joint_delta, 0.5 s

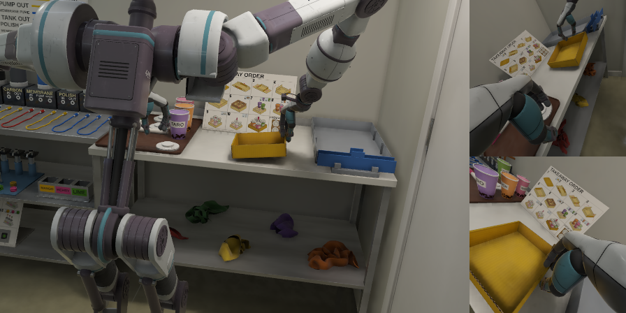R joints -17 127 -1 112 32 -4 81, 643 -428 895, -1 3 -100, 94 34 0, 28, tips 22 34 153, 30 81 154, 6 83 155. L joints 98 58 -94 144 37 -64 58, 476 70 925, 2 -1 -100, -79 61 -2, 51, tips 21 -22 153, 30 -94 155, 6 -94 154. Torso joints 466. Base. Camera -1121 -403 1452, 93 10 -35, 13 -99 6

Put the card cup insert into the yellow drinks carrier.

R419463583493485424501497t502502500i498496499m502501500 L500499500498501501500499t500500500i500500500m500500500 B500500500
